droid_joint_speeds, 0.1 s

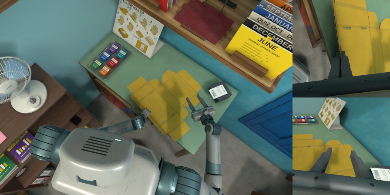R joints -7 31 -4 109 60 -39 143, 585 -272 209, 75 49 -44, 57 -82 6, 60. L joints 4 10 -54 99 -18 -72 -60, 462 5 20, 55 -4 -83, 73 -46 50, 3. Torso joints 921. Base. Camera 90 -107 1369, 33 10 -94, 30 -96 0

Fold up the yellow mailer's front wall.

[0.03, -0.01, 0.03, -0.02, 0.25, -0.13, 0.26, 0.53, 0.00, 0.00, 0.00, 0.00, 0.00, 0.00, 0.00, 1.00, 0.000, 0.000, 0.000, 0.00]
